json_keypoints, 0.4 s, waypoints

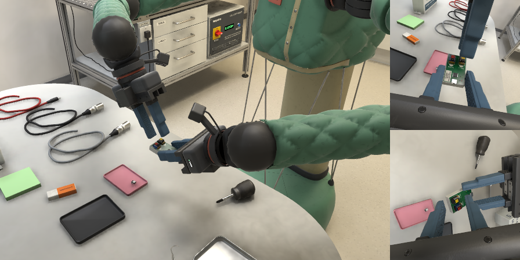R 838 237 139, -12 46 -88, -22 85 47, 34. L 835 284 113, 23 -86 -45, -97 -25 0, 34. Camera 1181 795 577, -52 -65 -56, -78 62 1
{"right": {"points": [852.3, 182.3, 244.9, 843.7, 214.2, 126.4, 831.7, 259.8, 151.7]}, "left": {"points": [807.7, 387.3, 167.6, 808.8, 276.9, 113.5, 861.0, 290.6, 113.5]}}

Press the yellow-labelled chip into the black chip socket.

{"right": {"points": [864.3, 138.7, 195.6, 843.4, 217.0, 102.7, 835.0, 248.9, 148.7]}, "left": {"points": [805.8, 395.0, 145.6, 824.9, 282.2, 108.0, 844.3, 287.3, 107.9]}}
